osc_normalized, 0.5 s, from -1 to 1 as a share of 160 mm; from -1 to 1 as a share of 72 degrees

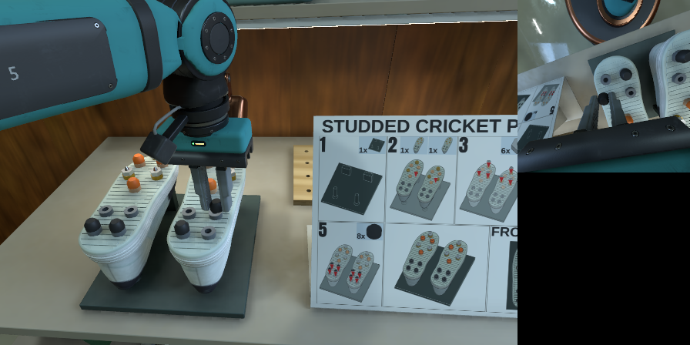R 297 -272 185, 0 -2 -100, 39 92 -2, 19. Base. Camera -83 -265 478, 82 -15 -55, -21 -98 -5

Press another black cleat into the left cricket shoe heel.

[-0.072, 0.075, -0.004, 0.000, 0.000, 0.000, 0.84, 0.000, 0.000, 0.000]
